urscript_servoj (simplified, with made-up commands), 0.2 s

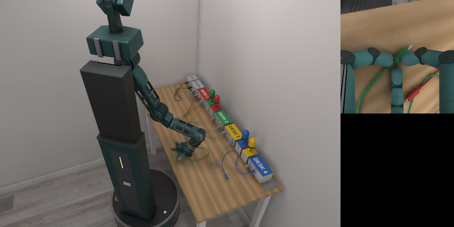R joints 92 20 53 -22 -102 -99, 78 -264 8, 33 50 -80, 94 -14 30, 16, tips 0 -16 136, 14 8 136, -14 8 136. Torso joints 759. Base. Camera -925 -587 1287, 70 26 -67, 32 -95 -4
servoj([1.6000, 0.3463, 0.9297, -0.3838, -1.7761, -1.7251])
rq_move(227)
set_thumb([0.000, -0.016, 0.136])
set_index([0.014, 0.008, 0.136])
set_middle([-0.014, 0.008, 0.136])
set_torso([0.759])
set_base([0.000, 0.000, 0.0000])

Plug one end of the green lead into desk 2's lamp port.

servoj([1.6008, 0.3468, 0.9248, -0.3823, -1.7751, -1.7267])
rq_move(240)
set_thumb([0.000, -0.012, 0.136])
set_index([0.010, 0.006, 0.136])
set_middle([-0.010, 0.006, 0.136])
set_base([0.000, 0.000, -0.0004])
